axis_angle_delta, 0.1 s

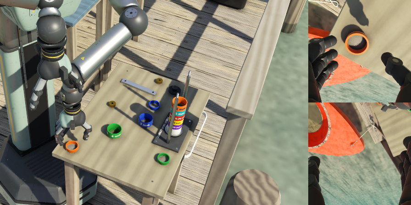R 497 -246 433, 0 0 -100, 0 100 0, 126, tips 0 -75 145, 23 74 147, 0 74 147, -23 74 147. L 402 -121 65, 0 1 -100, 58 81 1, 70, tips 0 45 145, 23 -43 147, 0 -43 147, -23 -43 147. Base. Camera 1297 -751 1334, -46 55 -70, 69 72 11

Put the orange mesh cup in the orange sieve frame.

right position: 0.0 0.1 0.0; rotation: -0.85 -0.52 0.06 0.1
left position: -0.3 -0.6 -0.4; rotation: -0.93 -0.35 -0.13 0.3; gripper: 7.1; thumb: 0.0 0.1 0.0; index: 0.0 0.0 0.1; middle: 0.0 -0.1 0.0; ring: 0.0 0.0 0.0
base: 0.0 0.0 0.0
